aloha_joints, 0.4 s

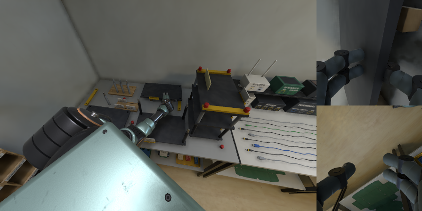R joints -40 12 130 0 -85 -70, 227 -302 811, 9 -15 -98, 21 97 -12, 36, tips 0 -27 145, 12 26 147, -12 26 147. L joints 18 8 65 -43 -43 63, 660 434 856, 65 56 -51, -39 -33 -86, 9, tips 0 13 142, 12 -14 144, -12 -14 144. Torso joints 785. Base. Head 40 50. Camera 111 49 1542, 49 41 -77, 64 -77 0
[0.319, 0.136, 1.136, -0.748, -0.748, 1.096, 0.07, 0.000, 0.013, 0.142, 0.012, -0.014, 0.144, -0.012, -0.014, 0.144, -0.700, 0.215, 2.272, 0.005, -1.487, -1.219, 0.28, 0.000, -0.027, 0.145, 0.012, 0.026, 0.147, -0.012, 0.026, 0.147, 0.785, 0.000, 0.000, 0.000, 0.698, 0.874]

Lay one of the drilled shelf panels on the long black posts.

[0.281, 0.113, 1.142, -1.199, -0.663, 1.451, 0.00, 0.000, -0.017, 0.124, 0.012, 0.012, 0.130, -0.012, 0.012, 0.130, -0.703, 0.217, 2.273, 0.006, -1.485, -1.217, 0.29, 0.000, -0.027, 0.145, 0.012, 0.026, 0.147, -0.012, 0.026, 0.147, 0.785, 0.000, 0.000, 0.000, 0.697, 0.874]
